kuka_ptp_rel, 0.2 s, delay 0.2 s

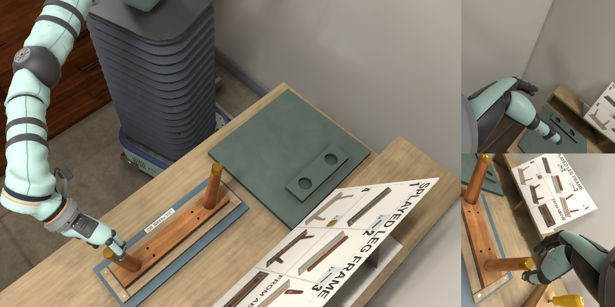R joints 27 80 -5 37 124 -76 -39, 430 -733 206, 10 -9 -99, 98 16 8, 42, tips 13 11 105, 18 66 106, 3 65 106. L joints 116 57 -104 137 50 -80 -140, 458 23 353, 48 -79 -39, -80 -57 18, 81, tips 13 10 103, 18 -89 104, 3 -89 105. Torso joints 305. Camera 769 -854 1012, -25 46 -85, 86 51 2

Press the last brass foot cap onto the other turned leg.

R: PTP_REL {A1 -15.28, A2 6.34, A3 5.31, A4 12.37, A5 6.06, A6 5.28, A7 4.47}
R: GRIP(80.6)
R: SET_thumb({thumb_x 0.0, thumb_y -3.6, thumb_z -0.4})
R: SET_index({index_x 0.0, index_y 5.5, index_z -0.4})
R: SET_middle({middle_x 0.0, middle_y 5.7, middle_z 0.6})
L: PTP_REL {A1 0.03, A2 0.03, A3 0.00, A4 0.06, A5 0.02, A6 -0.04, A7 0.03}
